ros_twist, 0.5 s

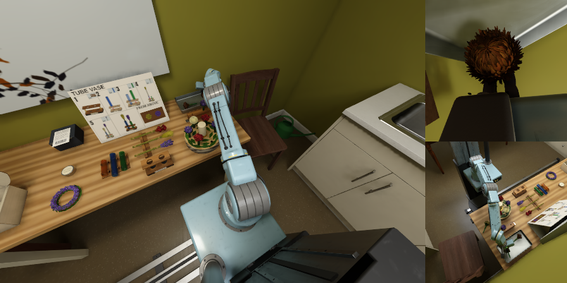R 839 -220 71, 57 7 -82, 25 93 26, 11. Base. Camera 5 150 696, 52 -27 -81, -47 -88 0

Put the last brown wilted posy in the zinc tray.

twist: {linear: {x: -0.003, y: 0.005, z: -0.071}, angular: {x: 0.00, y: 0.00, z: 0.00}}
gripper: {position: 0.000}
cmd_vel: {linear: {x: 0.000, y: 0.000}, angular: {z: 0.000}}
